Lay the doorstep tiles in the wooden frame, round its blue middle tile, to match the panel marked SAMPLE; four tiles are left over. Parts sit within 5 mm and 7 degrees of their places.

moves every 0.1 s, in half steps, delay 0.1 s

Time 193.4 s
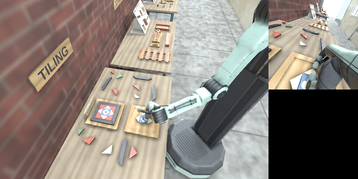C547 R521718396467594510531501595010t523535629i524575631m508553576r487550568e611652395

Rt500496500i499504500
Rt500498500i499504499m500499505r500499505
Rt499500500m500499508r500499506
Rt500501500m500500510r500500508
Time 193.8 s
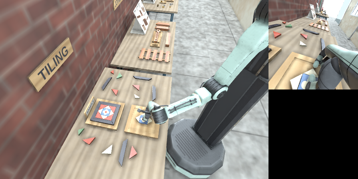C547 R521718396467594510531501595015t523531629i523579631m508552579r487550570e611652395

Rt500501500m500501507r500499507
hold
Rm500500502
R500498500m500500502r500500501
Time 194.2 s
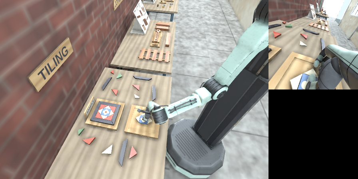C547 R521718396467594510531501595015t522532629i523580630m508553587r487548578e611652395

R500494500r500500501
R500480504500500502500
R497466512499502506500t500498500i500502500
R491458535500506520500t500497500i500503500
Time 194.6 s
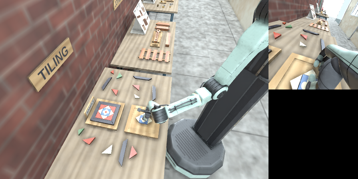C547 R520714396466594510532501595015t522532629i523580630m508553589r487548579e612652396

R483458563499510534500
R472466588501516534500
R465480601502518524500
R457502605502518500500
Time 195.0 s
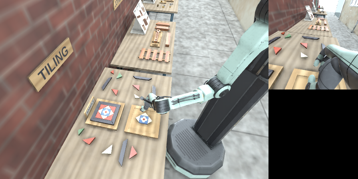C547 R516706409450586513538508592019t522530629i523583631m508553589r487548579e617654400

R455522603500518478500
R459536581499516470500
R471542558497512470500
R485536535498506478500
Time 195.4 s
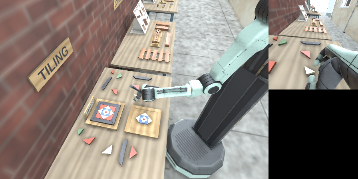C547 R507710430461590518550504587019t522530629i523583631m508553589r487548579e602650403

R495526516499502490500
R500514504
hold
R500498500500500500500
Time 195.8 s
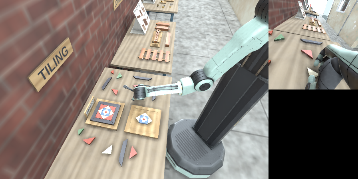C547 R506717435471594518552500585019t522530629i523583631m508553589r487548579e593646404

hold
R500502500
R500510502
R500516502
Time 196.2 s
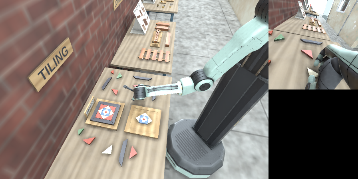C547 R506717435471594518552500585019t522530629i523583631m508553589r487548579e593646404

R500518502
R500518500
R502514500
R502508500
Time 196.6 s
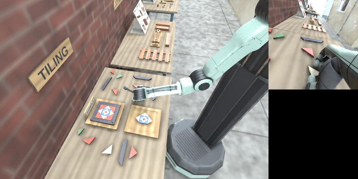C547 R506721436471594518552500585019t522530629i523583631m508553589r487548579e592645404

hold
hold
Rt500502500i500498500
Rt500505500i500495500
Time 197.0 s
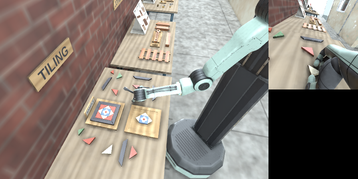C547 R506722436471594518552500585019t522530629i523583630m508553589r487548579e592645404

hold
Ri501495500
Ri501495500
Rt500501500i501495500
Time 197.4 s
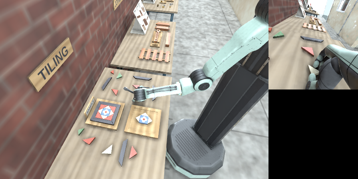C547 R506722436471594518552500585011t523535629i524576631m508553589r487548579e592645404

Rt499502500i500495500
Rt500499500i500499500
Rt500501499i500498499r500500499
Rt501504498i501496498m500500496r500500497
Rt501507497i501494497r500500496
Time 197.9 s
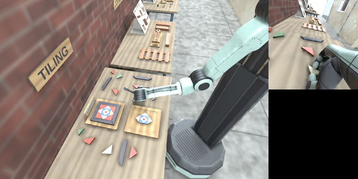C547 R506722436471594518552500585010t522534629i524574631m508553589r487548579e592645404

Rm500500496
Rt500507497i501493497m500500496r500500497
Rm500500496r500500497
Rm500500496r500500497
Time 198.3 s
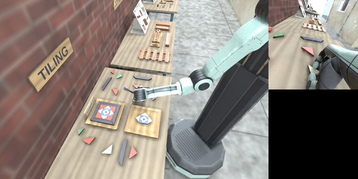C547 R506722436471594518552500585009t522535629i524574631m508553583r487549575e592645404

R500498500m500500496r500501497
R500482500m500500496r500501497
R501464494
R505456468500494500500m500501497r500501497
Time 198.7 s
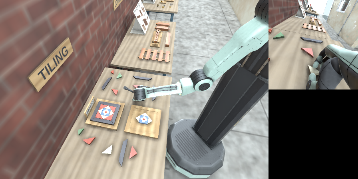C547 R506718435471594518552500585009t522535629i524574631m508553578r487550570e593646404

R509456437500486500500
R516472405500480500500
R520488385500476500500r500502499
R521498377500474498500
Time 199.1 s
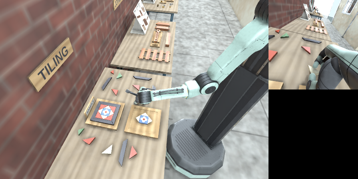C547 R508711419469594514542500591010t522535629i524574631m508554576r487550568e599648400

R521500375500472500500
R521500375500472500500
R520502379498474500500
R517504395498478500500
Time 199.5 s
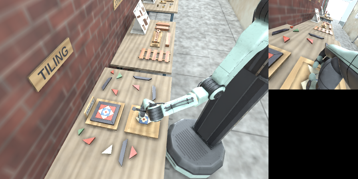C547 R513711388466594508521499598010t522535629i524574631m508554576r487552568e607650392

R513508415498482500500
R509512443498486498500
R505514466498492498500
R501508484498496500500
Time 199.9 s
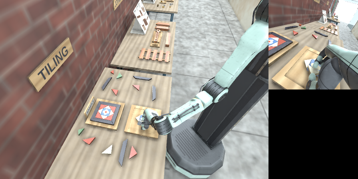C547 R516713375466594504511499599010t522535629i524574631m508554576r487552568e607650388

hold
hold
hold
R500502500
R502508500
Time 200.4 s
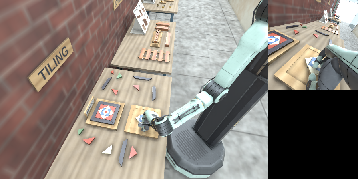C547 R516714374466594503510500600010t522535629i524574631m508554576r487552568e607649387

R502510500500498500500
R502510500
R500510500
R500508502
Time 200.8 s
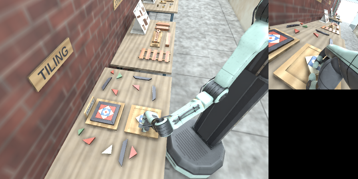C547 R516716374466594503509500600010t522535629i524574631m508554576r487552568e608650388

R500506504
R502504504
R501502506
hold
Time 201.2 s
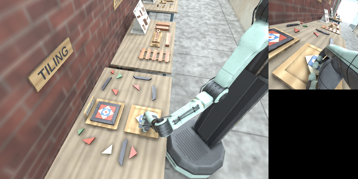C547 R516717375466594503509500600010t522535629i524574631m508554576r487552568e608650388

R502500504
hold
R500502500
hold
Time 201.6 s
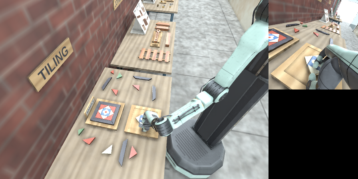C547 R516717376466594503509500600010t522535629i524574631m508554576r487552568e608650388

R500500500
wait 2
Rt500505498i501495498
Rt500501499i500498499
Rt500499500i500501500
hold
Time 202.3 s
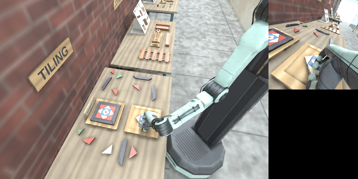C547 R516718376466594503509500600010t522535629i524574631m508554576r487552568e608650388

Rt500498500i500502500
Rt500497500i499505500m500499504r500498504
Rm500500507r500499506
Rt500499500m500500507r500499506
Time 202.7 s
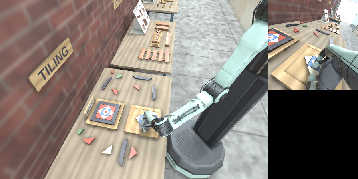C547 R516717376466594503509500600014t522532629i523578631m508553578r487551570e608650388

Rt500501500m500500507r500499506
Rm500499505r500498504
hold
Rr500499501
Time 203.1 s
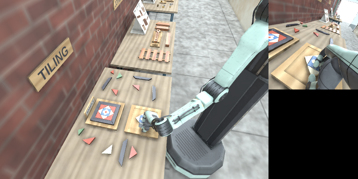C547 R516717376466594503509500600015t522533629i523580631m508553586r487550576e608650388

R500494502
R499480506500502502500
R501468516497506506500t500498500i500502500m500500501r500500501
R500462544497514516500t500494500i499505500m500500502r500500502
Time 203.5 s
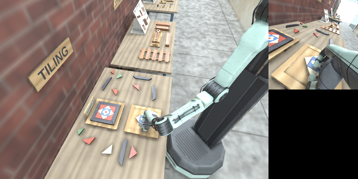C547 R516715376466594503510500600014t522533629i523580631m508552587r487549577e609650389

R498464576496522528500t500491501i499508499
R495468600493528534500t500492501i499507499
R494472612495532534500t500496500m500500501
R494478616498536528500i500502500
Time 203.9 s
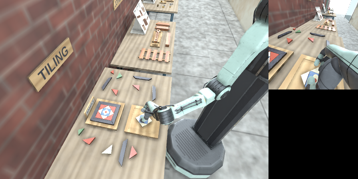C547 R515707391450586506524508597026t522525630i522587630m508552589r487549579e616653396

R492484618498536522500t500500499
R488492619499536512500
R488500619500538502500
R486508619499538490500
